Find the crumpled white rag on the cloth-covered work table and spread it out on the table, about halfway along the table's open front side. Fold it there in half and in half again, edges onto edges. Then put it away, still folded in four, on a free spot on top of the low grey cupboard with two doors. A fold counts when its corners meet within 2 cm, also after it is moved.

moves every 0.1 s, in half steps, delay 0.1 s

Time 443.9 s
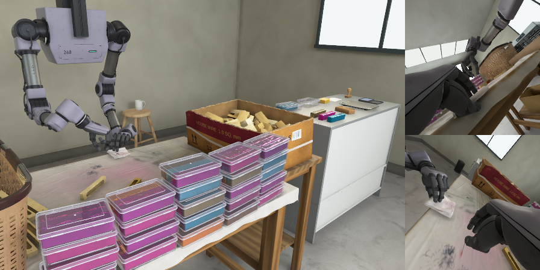C519 R394626571507600504587492548014t515532624i522561625m505561625r489540566l473537560e313592605 L396646614498558418501582558013t516469625i522440625m505442625r489460566l473462560e359588711

L502494498t499494500i500505500m500505500
L502496498t499493500i500505500m500505500
L502492496t499493499i500505500m500505500
L504468494t499490499i499505500m500506500
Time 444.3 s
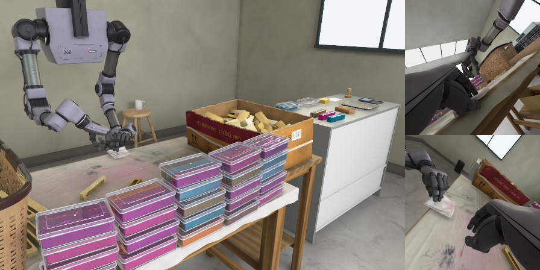C519 R394626571507600504587492548014t515532624i522561625m505561625r489540566l473537560e313592605 L396645615498558418501582558005t516467626i521445626m505448626r489460566l473462560e359588711

R500496496 L507442490t499490499i499506500m500506500
R496488492500500498500 L513430487502508498500t499489498i499506499
R495478488 L515430483506516496500t500493498i500503499m500503498
R491470486502500498500 L517434483508520494500t500488496i500505498m500506497r500500499l500500499
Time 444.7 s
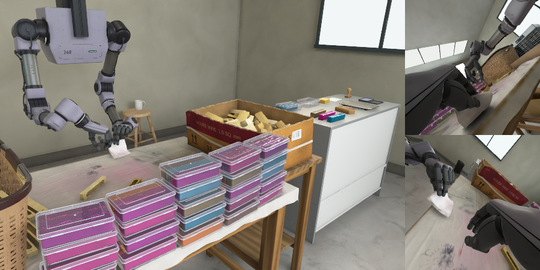C519 R393623570508600504587491548014t515532624i522561625m505561625r489540566l473537560e312592604 L398632612495560420505580559000t515464626i521448626m505450627r489460566l473462560e358587715

R487464483502500498500 L519434483508526494500t501483495i499507498m500508496r500500497l500500497
R483456477502500496500 L523436477510532495500t501481494i499508497m500509496
R483452475502500496500 L525434473512534493500r500500497
R483452473502500496500 L525436475514534493500r500500497l500500498
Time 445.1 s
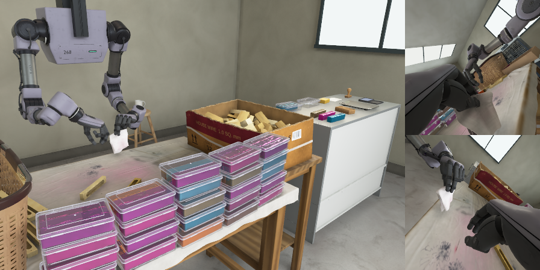C519 R390614566511599506587488548014t515532624i522561625m505561625r489540566l473537560e309591598 L402618608482567428523574563000t515464626i521448626m505451627r489460563l473462557e371590717

R481452475502500496500 L523438477514536493500r500500497l500500498
R481450475502500496500 L523438475514536493500r500500497l500500498
R483450475502500496500 L523438473514534493500r500500497l500500498
R483450475502500496500 L523436473514534493500l500499498
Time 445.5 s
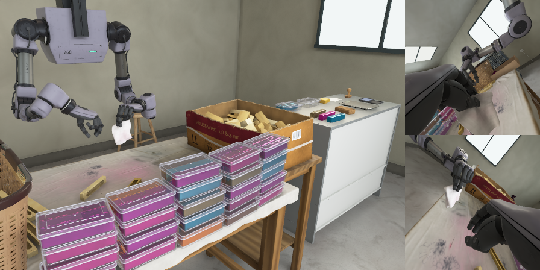C519 R386604560514599507586485548014t515532624i522561625m505561625r489540566l473537560e305588590 L406605603469575442543566562000t515463626i521448626m505451627r489460560l473462554e391594709

R481452475504500496500 L523436473516536493500r500499498l500499498
R481450475 L523436473516536493500r500499498l500499498
R483450473502500496500 L523438473514534493500
R481450475502498496500 L521436473514536493500r500499499l500499499
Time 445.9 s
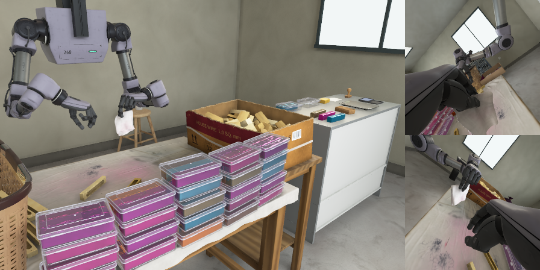C519 R383593555516598509586481547014t515532624i522561625m505561625r489540566l473537560e302585582 L411592598461583459562556556000t515463626i521448626m505451627r488459557l473461552e407593690

R481454477502500496500 L519440475514534493500l500499499
R489472485502500498500 L513460483508522496500r500498499
R496490496 Ll500499499
hold
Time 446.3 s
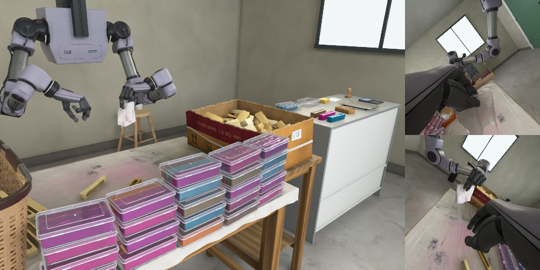C519 R380587552518598510586479548014t515532624i522561625m505561625r489540566l473537560e301582578 L414584595459586472572550548000t515463626i521448626m505451627r488457556l472460551e415589676

hold
hold
hold
hold
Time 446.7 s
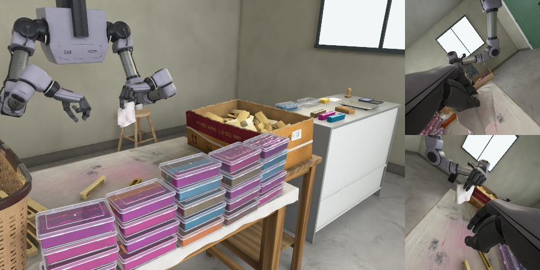C519 R380587552518598510586479548014t515532624i522561625m505561625r489540566l473537560e301582578 L414584595458586471572550548000t515463626i521448626m505451627r488457556l472460551e415589676

hold
hold
hold
hold
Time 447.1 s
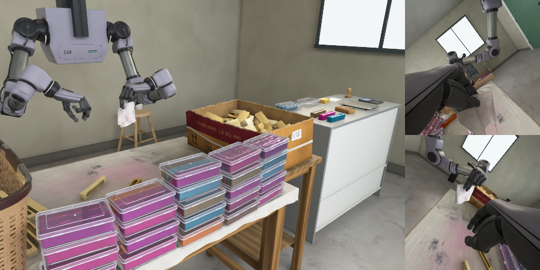C519 R380587552518598510586479548014t515532624i522561625m505561625r489540566l473537560e301582578 L413584595458586471572550548000t515463626i521448626m505451627r488457556l472460551e415589676

hold
hold
hold
hold
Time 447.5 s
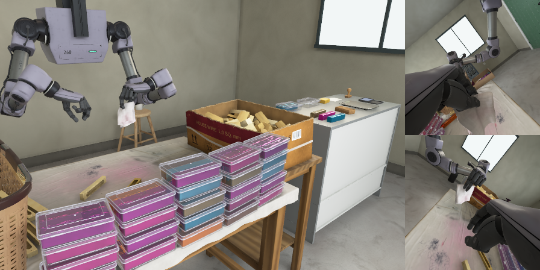C519 R380587552518598510586479548014t515532624i522561625m505561625r489540566l473537560e301582578 L413584595458586471572550548000t515463626i521448626m505451627r488457556l472460551e415589676

hold
hold
hold
hold
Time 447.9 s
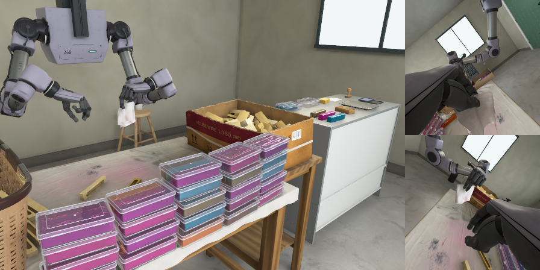C519 R380587552518598510586479548014t515532624i522561625m505561625r489540566l473537560e301582578 L413584595458586471572550548000t515463626i521448626m505451627r488457556l472460551e415589676

hold
hold
R500494500e500494500 L500494500e500494500
R500482500e500480500 L500480500e500480500
R500466500e500466500 L500464500e500464500
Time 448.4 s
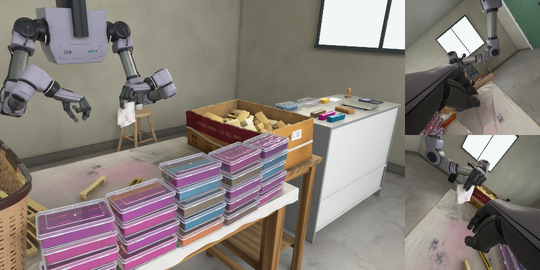C519 R380586552518598510586479547014t515532624i522561625m505561625r489540566l473537560e301580578 L413583595458586471572550548000t515463626i521448626m505451627r488457556l472460551e415587676

R500452498e500456498 L500454500e502458498
R500446500e502454496 L500448500e502456496
R500452500e502456498 L500450500e502456496
R500456500e500456500 L500454500e502456498
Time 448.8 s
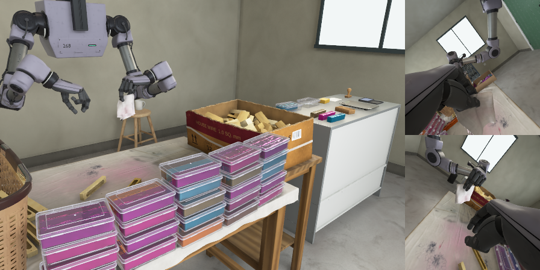C519 R380576552518598510586480547014t515532624i522561625m505561625r489540566l473537560e301571577 L413573595458586471572550548000t515463626i521448626m505451627r488457556l472460551e415578676

R500458500e500458500 L500460500e500456500
R500458500e500458500 L500460500e500458500
R500462500e500460502 L500462500e498458502
R500472500e498462506 L500472500e496460504
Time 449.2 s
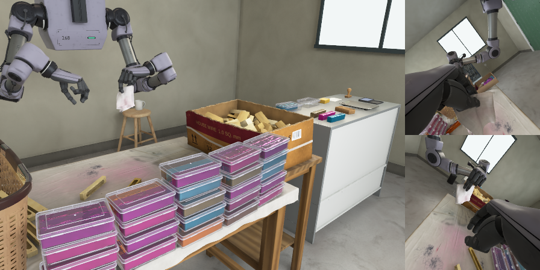C519 R380567552518598510586480547014t515532624i522561625m505561625r489540566l473537560e301562577 L413564595458586471572550548000t515463626i521448626m505451627r488457556l472460551e415569676

hold
hold
hold
L500496500
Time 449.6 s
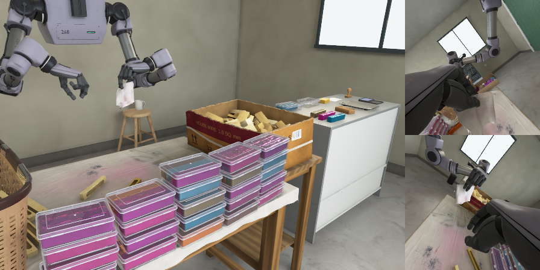C519 R380565552518598510586479548014t515532624i522561625m505561625r489540566l473537560e301559578 L413562595458586472572550548000t515463626i521448626m505451627r488457556l472460551e415567676

hold
hold
hold
B501503500
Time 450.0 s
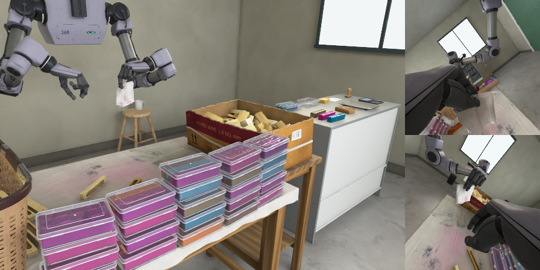C519 R380564552518598510586479548014t515532624i522561625m505561625r489540566l473537560e301559578 L413562595458586471572550548000t515463626i521448626m505451627r488457556l472460551e415567676

B501507500
B502511500
B502515500
B503519500
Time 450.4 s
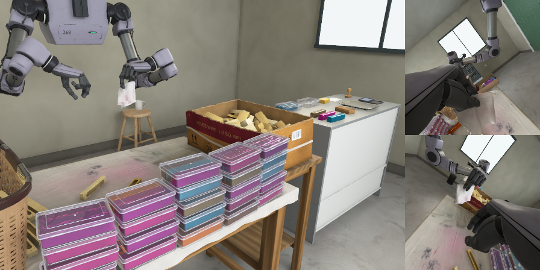C519 R383564554518598510586479547014t515532624i522561625m505561625r489540566l473537560e304559580 L416562597458586471572550548000t515463626i521448626m505451627r488457556l472460551e418567678

B504523499
B504527499
B504531499
B505534500
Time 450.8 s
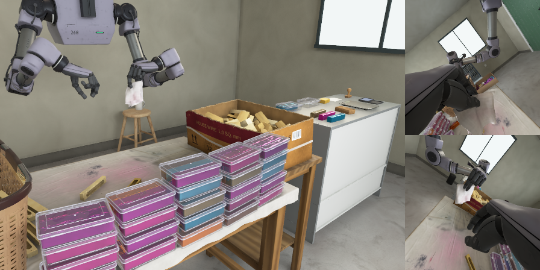C519 R392564559518598510586479547014t515532624i522561625m505561625r489540566l473537560e314559586 L425562602458586471572550548000t515463626i521448626m505451627r488457556l472460551e428567684

B506537500
B506541499
B507544499
B507548499
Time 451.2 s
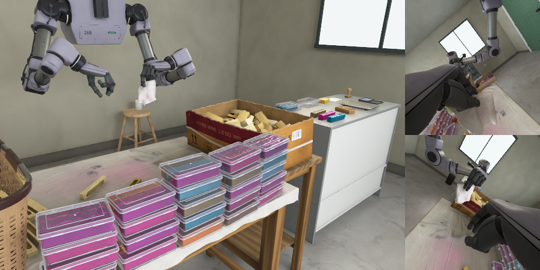C519 R406564567518598510586480547014t515532624i522561625m505561625r489540566l473537560e329559594 L439562610458586471572551548000t515463626i521448626m505451627r488457556l472460551e443567692

B508551499
B508554499
B508557499
B508559499
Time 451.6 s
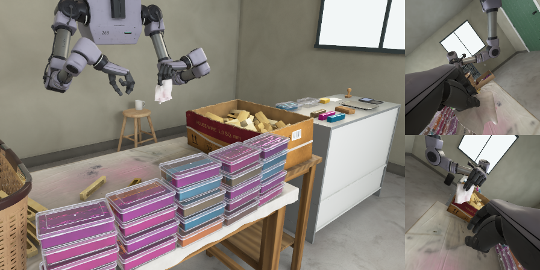C519 R425564578518598510586479547014t515532624i522561625m505561625r489540566l473537560e348559606 L459562621458586472572550548000t515463626i521448626m505451627r488457556l472460551e463567704

B509562499
B510565499
B510566499
B511569499
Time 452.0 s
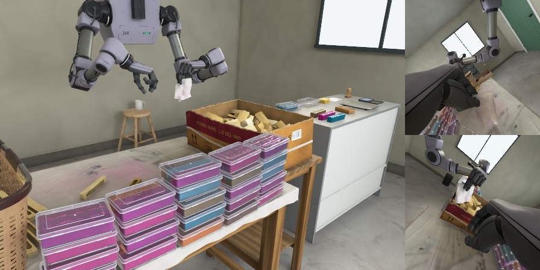C519 R448564592518598510586479547014t515532624i522561625m505561625r489540566l473537560e372559620 L482562635458586472572550547000t515463626i521448626m505451627r488457556l472460551e487567717

B511569499
B511571499
B511573499
B511574499
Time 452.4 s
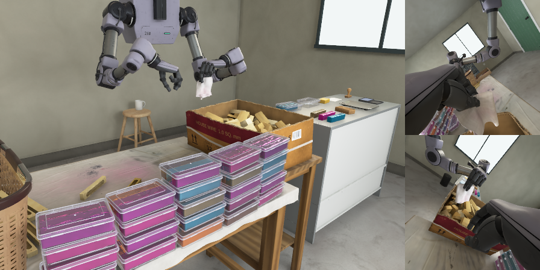C519 R474564607518598510586479546014t515532624i522561625m505561625r489540566l473537560e398559635 L508562649458586472572550547000t515463626i521448626m505451627r488457556l472460551e513567732

B511577499
B511576499
B512577498
B512577498
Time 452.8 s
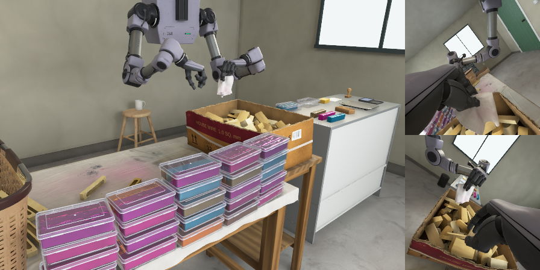C519 R502564623518598510586479546014t515532624i522561625m505561625r489540566l473537560e426559652 L536562666458586472572550547000t515463626i521448626m505451627r488457556l472460551e542567748

B511578499
B511577499
B512577499
B512575499
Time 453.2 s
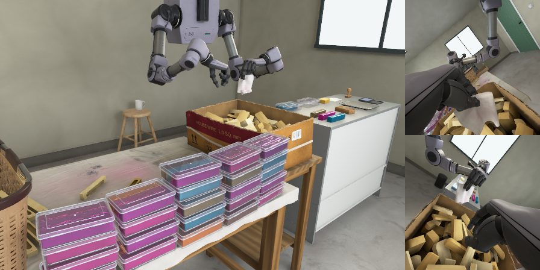C519 R530564639518598510587479546014t515532624i522561625m505561625r489540566l473537560e455559668 L565562682458586472573550547000t515463626i521448626m505451627r488457556l472460551e571567764

B511575499
B511574498
B511572498
B511572499
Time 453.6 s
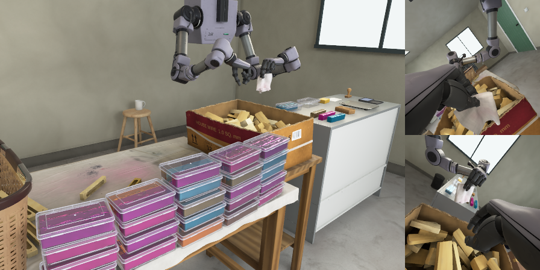C519 R558564655518598510587480545014t515532624i522561625m505561625r489540566l473537560e483559684 L592562697458586472573550546000t515463626i521448626m505451627r488457556l472460551e599567780

B510569499
B510570499
B510567499
B510565499
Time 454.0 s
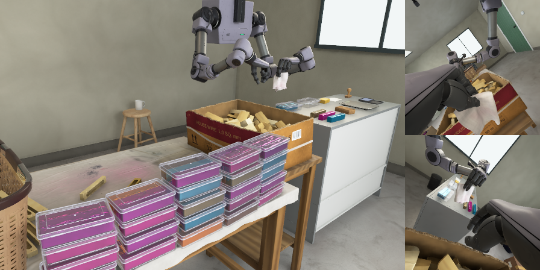C519 R584564669518598509587479545014t515532624i522561625m505561625r489540566l473537560e508559699 L618562711458586473573550546000t515463626i521448626m505451627r488457556l472460551e625567794

B510562499
B509560499
B508559499
B508555499
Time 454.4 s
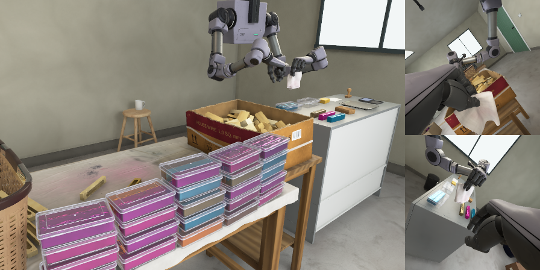C519 R607564682518598509587479545014t515532624i522561625m505561625r489540566l473537560e531559711 L641562724458586473573550546000t515463626i521448626m505451627r488457556l472460551e648567806

B508552499
B508549499
B507546499
B506542500
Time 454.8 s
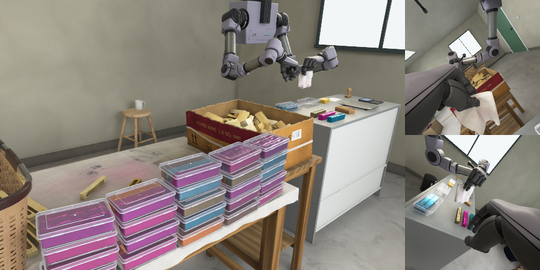C519 R626564692518598509587480545014t515532624i522561625m505561625r489540566l473537560e549559722 L661562734457586473573551546000t515463626i521448626m505451627r488457556l472460551e667567816

B505538500
B505534499
B505531499
B504527500
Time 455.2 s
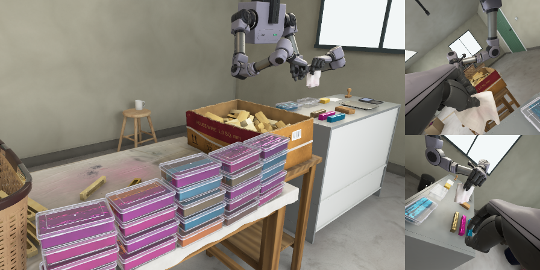C519 R640564700518598509587480544014t515532624i522561625m505561625r489540566l473537560e562559729 L674562742457586473573550546000t515463626i521448626m505451627r488457556l472460551e680567823

B503524500
B503520499
B503515499
B502511500
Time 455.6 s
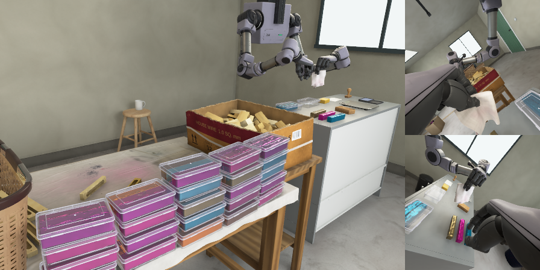C519 R648564705518598509587479544014t515532624i522561625m505561625r489540566l473537560e570559733 L683562746457586473573550546000t515463626i521448626m505451627r488457556l472460551e688567827

B501507500
hold
hold
hold
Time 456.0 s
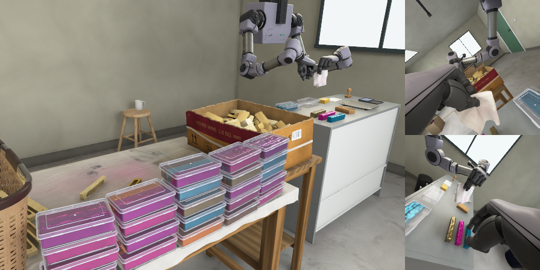C519 R650564706518598509587479544014t515532624i522561625m505561625r489540566l473537560e572559734 L685562748457586473573550545000t515463626i521448626m505451627r488457556l472460551e689567828

hold
hold
hold
hold
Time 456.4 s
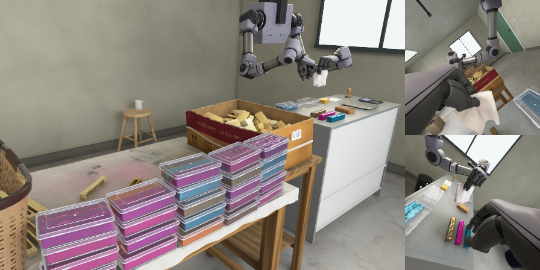C519 R650564705518598509587479544014t515532624i522561625m505561625r489540566l473537560e572559734 L685562747457586473573550545000t515463626i521448626m505451627r488457556l472460551e689567828

hold
hold
hold
hold
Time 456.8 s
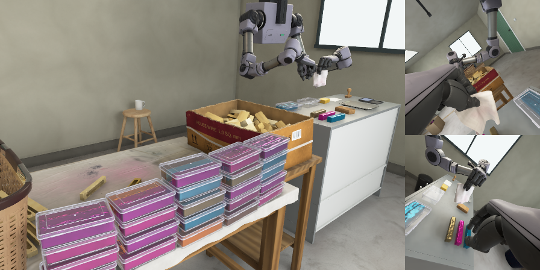C519 R650564705518598509587479544014t515532624i522561625m505561625r489540566l473537560e572559734 L685562747457586473573550545000t515463626i521448626m505451627r488457556l472460551e689567828

hold
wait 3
R525520523498498504500 L504540506498502502500
R552540549496498506500 L509580510498504506500
R565550563498498508500 L513600519498506508500
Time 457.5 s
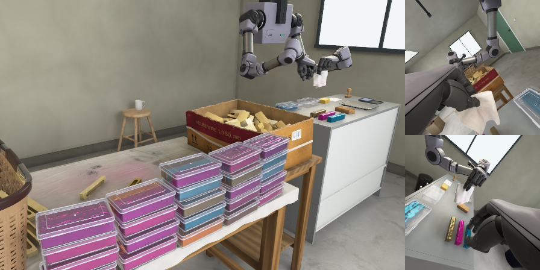C519 R653567708517598508587482545014t515532624i522561625m505561625r489540566l473537560e577562739 L685567747456586473573552544000t515463626i521448626m505451627r488457556l472460551e688568831

R563550561496498508500 L511598517496506506500
R561548555496498508500 L509598510496506506500
R557544555496498506500 L511594513496506504500
R552540549498496506500 L513588517498506504500
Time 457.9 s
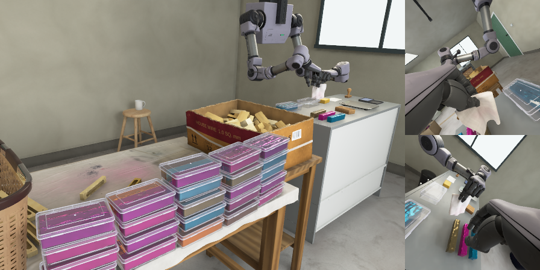C519 R666578721511599506588488547014t515532624i522561625m505561625r489540566l473537560e591567753 L688588751450582473572557540000t515463626i521448626m505451627r488457556l472460551e688568834

R542532540498498504500 L515580519498504504500
R527522525498500504500 L517568519
R515512515498500502500 L519554523
L523546525
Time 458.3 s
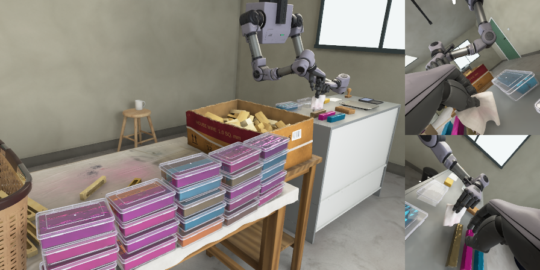C519 R674584728507600504587492548014t515532624i522561625m505561625r489540566l473537560e598567761 L691604755447580473572559537000t515463626i521448626m505451627r488457556l472460551e690568835

L525540527
L527538529
R500500500 L526538531
L527534529500502500500
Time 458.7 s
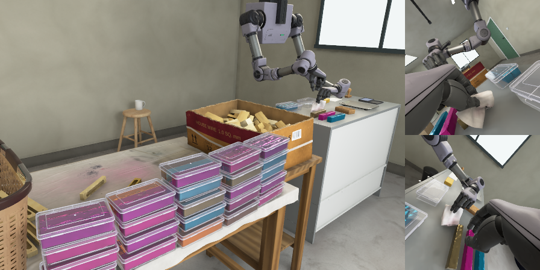C519 R675584728507600504587492548014t515532624i522561625m505561625r489540566l473537560e598567761 L696613761448581472572559537000t515463626i521448626m505451627r488457556l472460551e694567837

L525530527
L521526525
L519524523
L517522521
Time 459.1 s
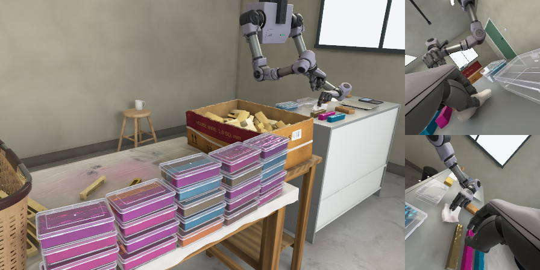C519 R675584728507600504587492548014t515532624i522561625m505561625r489540566l473537560e598567761 L701619767447580473572560536000t515463626i521448626m505451627r488457556l472460551e698565837

L515518517
L509510510
hold
hold
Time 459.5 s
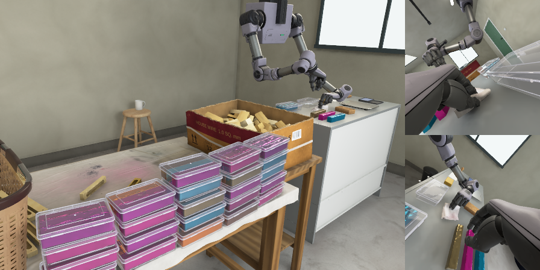C519 R675584728507600504587492548014t515532624i522561625m505561625r489540566l473537560e598567761 L704622770447580473572559536000t515463626i521448626m505451627r488457556l472460551e700564837

hold
Lt501484495i499507498m500506496r500500501l500500501
Lt500494497i500499499m500498498r500502504l500501504
Lt500504498i501491499m500488499r500502508l501503506
Lt500508498i501488500m500486499r500501507l500501505
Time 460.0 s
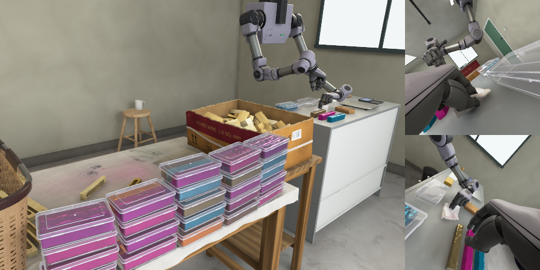C519 R675584728507600504587492548014t515532624i522561625m505561625r489540566l473537560e598567761 L704622770447581473572559536000t515463625i521448626m505449626r488458558l472460553e700564837

Lt500509499i501488499m500487499r500501506l500501505
Lt500506500m500494500
Li500498499r500501502
Lt499504501
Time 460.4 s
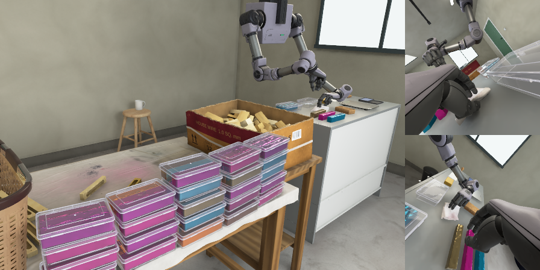C519 R675584728507600504587492548014t515532624i522561625m505561625r489540566l473537560e598567761 L704622769447581473572559536017t515468623i522436625m505436625r489460566l473462559e699564837

L500500500i500501500
Lt499505501
L500500500
L500498500t499505502
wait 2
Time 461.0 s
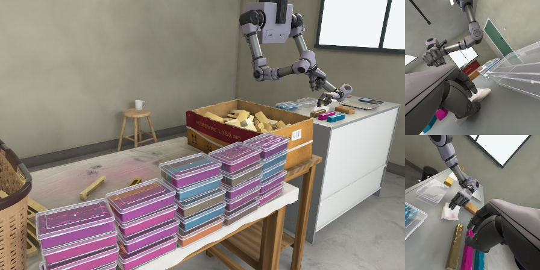C519 R675584728507600504587492548014t515532624i522561625m505561625r489540566l473537560e598567761 L704621769447581473572559536019t515470625i522436625m505436625r489460566l473462559e699564838

L508498504
L521492511
L535482516502498496500t499504500
L543466512507494490500t500501500
